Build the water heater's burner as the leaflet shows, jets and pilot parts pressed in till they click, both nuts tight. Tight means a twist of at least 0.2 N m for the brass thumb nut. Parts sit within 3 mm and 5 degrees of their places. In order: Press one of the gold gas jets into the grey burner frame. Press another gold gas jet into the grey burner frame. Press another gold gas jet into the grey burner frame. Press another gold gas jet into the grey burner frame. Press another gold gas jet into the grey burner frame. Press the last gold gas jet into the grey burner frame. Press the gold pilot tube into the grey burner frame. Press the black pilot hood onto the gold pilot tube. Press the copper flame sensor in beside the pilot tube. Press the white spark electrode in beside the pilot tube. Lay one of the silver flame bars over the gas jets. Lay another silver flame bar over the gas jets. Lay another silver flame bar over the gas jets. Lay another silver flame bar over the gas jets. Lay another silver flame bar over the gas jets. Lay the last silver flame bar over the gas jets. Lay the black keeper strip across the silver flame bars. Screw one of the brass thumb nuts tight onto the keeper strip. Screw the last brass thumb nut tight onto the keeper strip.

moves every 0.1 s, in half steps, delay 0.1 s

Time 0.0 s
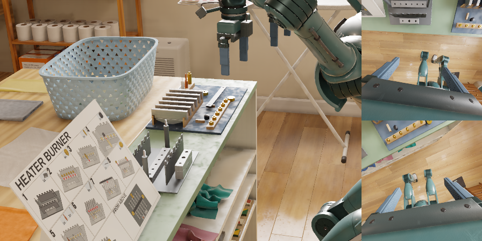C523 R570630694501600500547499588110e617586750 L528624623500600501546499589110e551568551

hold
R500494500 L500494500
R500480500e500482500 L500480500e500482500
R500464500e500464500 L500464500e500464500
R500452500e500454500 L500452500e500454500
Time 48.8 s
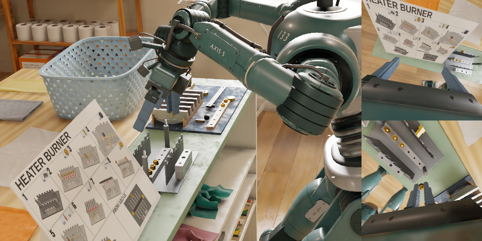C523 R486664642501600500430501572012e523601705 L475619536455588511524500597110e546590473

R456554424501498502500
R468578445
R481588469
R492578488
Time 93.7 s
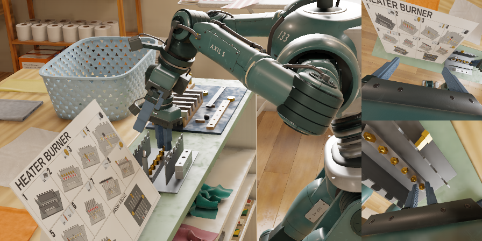C523 R479688637501600500429501571019e519617698 L475619536454588511524500597110e546590473

hold
hold
R500500500502500499481
hold
R500500500500500500500
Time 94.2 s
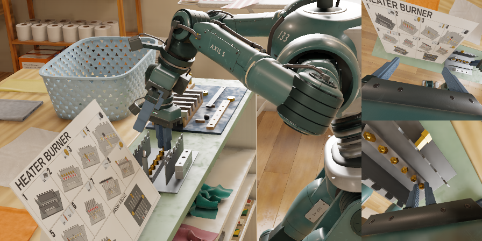C523 R480688638501600501429500570012e519617698 L475619536454588511524500597110e546590473

hold
R500502500
R502504499
R500506500
R500510500
R500512500
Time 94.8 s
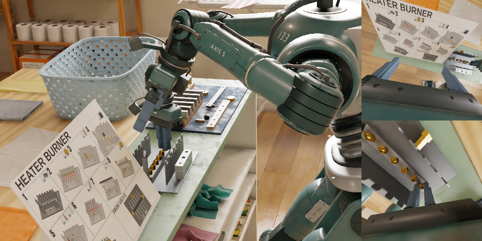C523 R480688638501600500429500571012e519617698 L475619536454588511524500597110e546590473

R500514500
R500516500
R500520500
R500520500
R502522499
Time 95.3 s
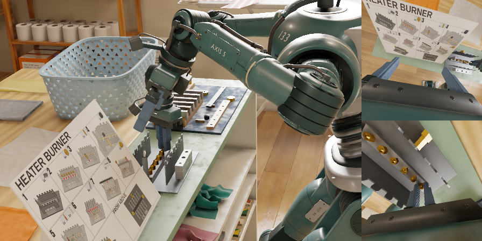C523 R479688638501600501429500571012e519617698 L475619536454588511524500597110e546590473

R502524499
R502524499
R503524501
R503524501
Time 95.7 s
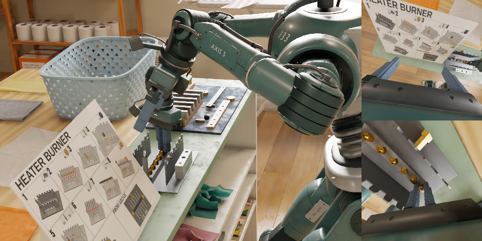C523 R479689637501600501429500571012e519617698 L475619536454588511524500597110e546590473

R498500501500500500500
R500500500
hold
hold
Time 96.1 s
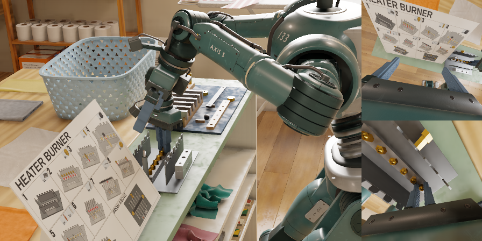C523 R479690637501600500429500570012e519618698 L475620536455588511524500597110e546590473

hold
hold
R503498501
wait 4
R500500500
hold
hold
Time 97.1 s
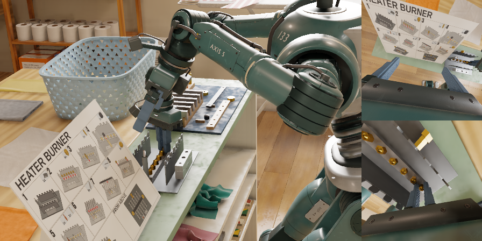C523 R479690637500600500429500571012e519618698 L475619536454588511524500597110e546590473

hold
R500500500500500500510
R500500500500500500509
hold
hold
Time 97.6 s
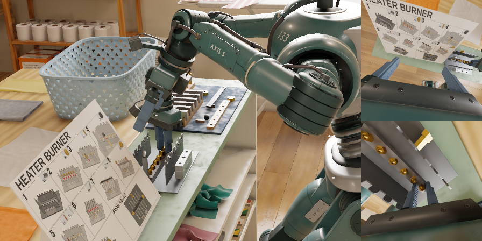C523 R479689637500600500429500571020e519618698 L475619536455588511524500597110e546590473

R502492499
R503470501
R501444502
R501418504
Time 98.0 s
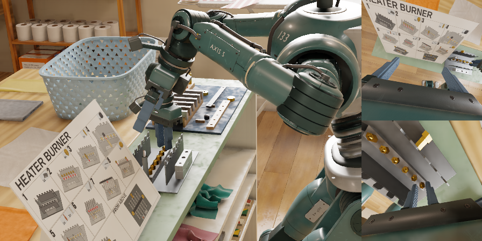C523 R480686637500600500429500571021e519617699 L475620536455588511524500597110e546590473

R503400508499502498500
R503392516499506498500e510444516
R504398530499512498500e517446524
R508416554502518499500e531454540 L500500500
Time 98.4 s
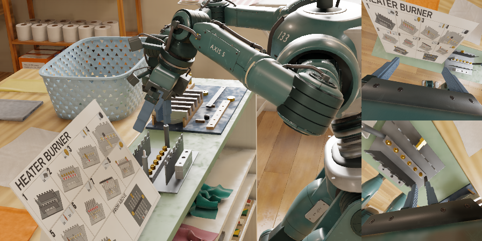C523 R480668639501600500430500572021e520607701 L475620536455588511524500597110e546590473

R513442578502522499500
R513476597500524500500
R514502607500524500500
R516512611500524500500
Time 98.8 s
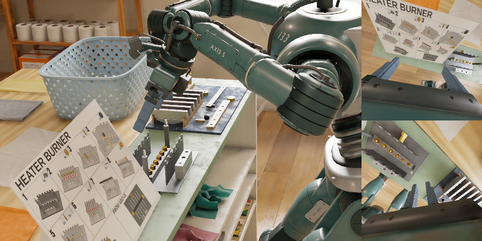C523 R482655657500600500444500583021e529601712 L475620536455588511524500597110e546590473

R516512611500524500500
R516512611502524499500e569504550
R516512613502524499500e566504543
R516512611500524500500e566504538
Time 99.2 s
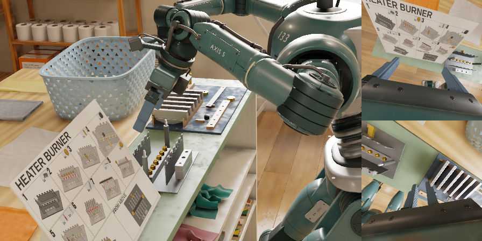C523 R486658677501600500457500590021e543603724 L475620536454588511524500597110e546590473

R516512611500524500500
R516512611502524499500
R518512612502524499500
R516512613500526500500
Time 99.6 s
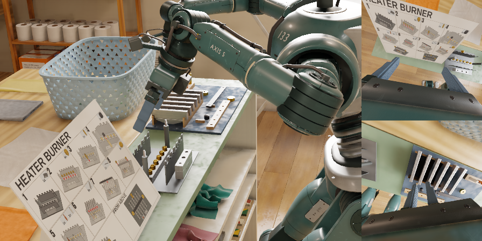C523 R489660703501600500475500597021e556605731 L475620536454588511524500597110e546590473

R516510611500526500500
R517512609502524499500
R518512610502524499500
R518512610500524500500e525500504
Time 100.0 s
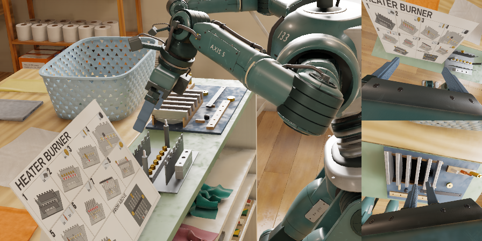C523 R493663726501600500493500600021e566607734 L475620536455588511524500597110e546590473

R518512610500524500500e516496503
R516510611502524499500
R515510609502524499500
R516512607500524500500
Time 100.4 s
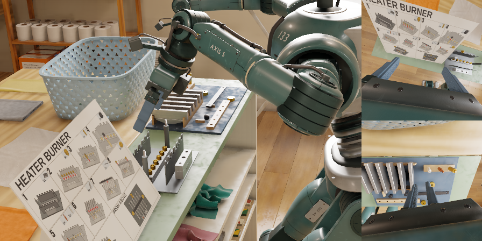C523 R496665746501600500509500600021e569607735 L475620536454588511524500597110e546590473

R516520605501524502500
R514536595503524501500
R511548574502520499500
R505552543
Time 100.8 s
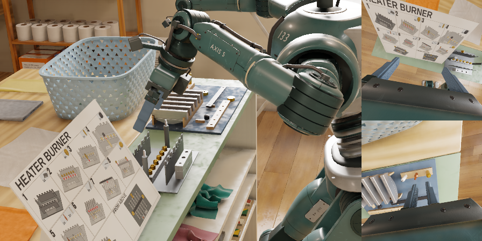C523 R500670770501600500528500596021e565609734 L475620536454588511524500597110e546590473

R500542517
R499524503
hold
hold
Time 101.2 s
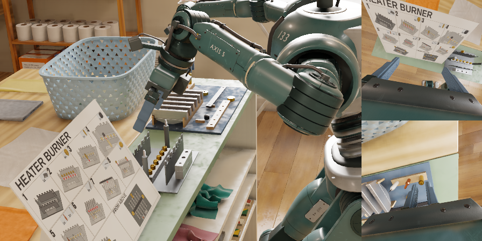C523 R500677773501600500530500595021e561612733 L475620536454588511524500597110e546590473

R500500500500502500500
hold
hold
R496520501500500500507
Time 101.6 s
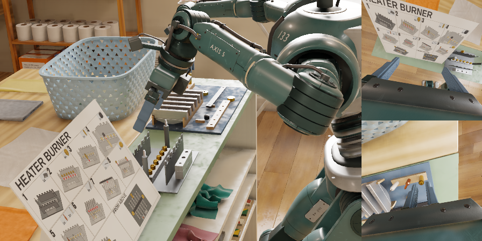C523 R500677773501600500531500595021e561612733 L475620536455588511524500597110e546590473

R495542504
R495550504
R499542503501498502500
R499524498
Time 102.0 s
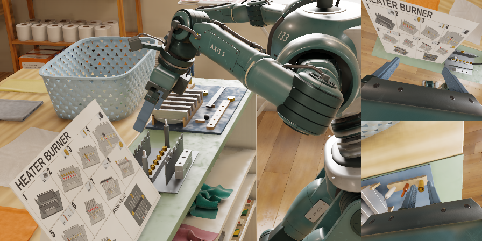C523 R499684774501600500531500595028e559615732 L475620536455588511524500597110e546590473

hold
hold
hold
R501500502500500500472
hold
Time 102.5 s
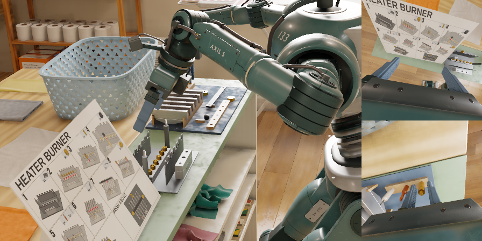C523 R499687774500600500530500595028e559616732 L475620536455588511524500597110e546590473

hold
hold
R500500500
hold
R500488500e499486503
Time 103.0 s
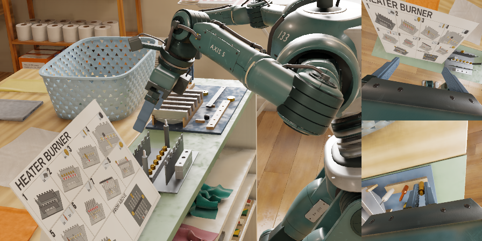C523 R499687774500600500530500595014e559616731 L475620536454588511524500597110e546590473

R500468500
R499440496
R500416487
R498406471
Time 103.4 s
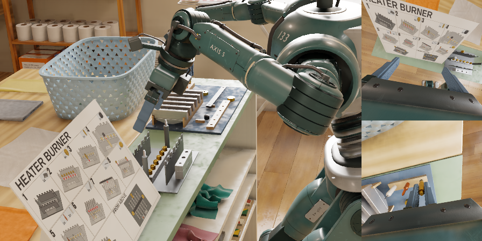C523 R499681774500600500530500595013e560613732 L475620536455588511524500597110e546590473

R497408450
R498426427
R497448408499498498500
R497470395
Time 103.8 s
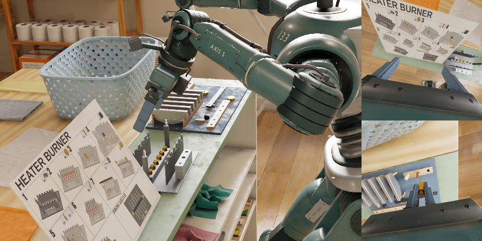C523 R499663764500600500530500595013e568607735 L475620536455588511524500597110e546590473

R495488389
R494500388e511496500
R494506388e500494500
R494508386498498501500
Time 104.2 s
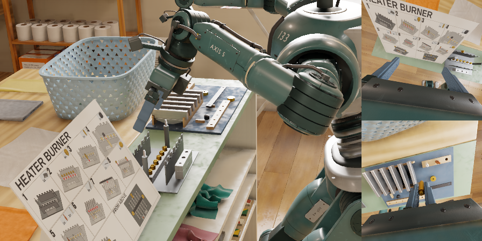C523 R498659742501600501529499596013e572606735 L475620536455588511524500597110e546590473

R494508386
R494508388
R494508388
R496508385
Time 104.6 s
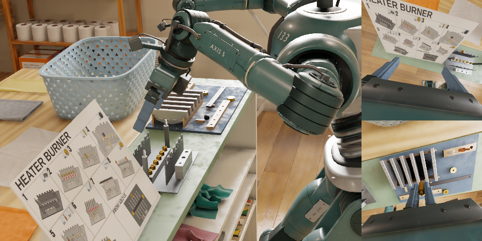C523 R497660721500600501529499596013e570606735 L475620536455588511524500597110e546590473

R496506387e457492487
R496506387498498501500
R494504388
R494506386
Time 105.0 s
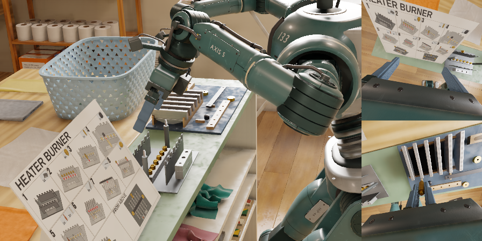C523 R496662695500600501528499596013e561605733 L475620536455588511524500597110e546591473

R496508385
R496506387499498498500
R496504387e425492454
R496506387
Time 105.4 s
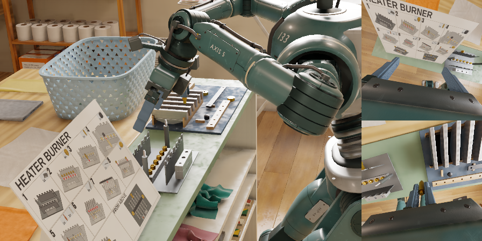C523 R495663672501600501527499596013e546605726 L475620536454588511524500597110e546590473

R496506387
R496506387498498501500
R497506389
R496508387
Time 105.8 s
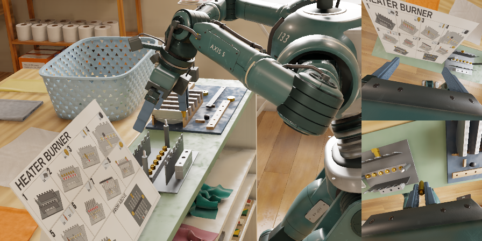C523 R495664649501600501527499596013e530605713 L475620536455588511524500597110e546590473

R496510387e438502414
R496520393e446508413
R498536403e456514416
R499548430
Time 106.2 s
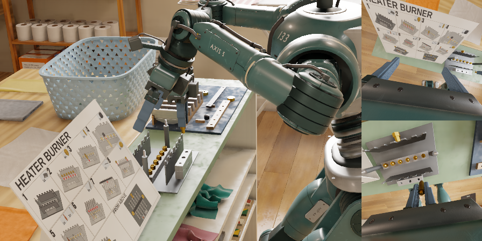C523 R494667626501600501526499596013e517606696 L475619536455588511524500597110e546590473

R499550462498498501500
R498538488
R499518498
hold
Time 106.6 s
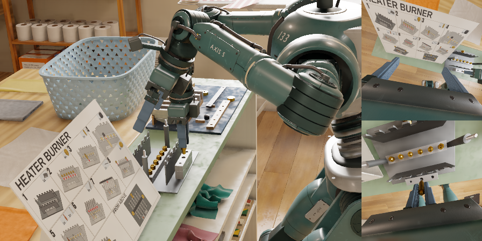C523 R494676616501600501525499597013e513611687 L475620536455588511524500597110e546590473

R501500502
hold
R501502502
R500504500
R498508501
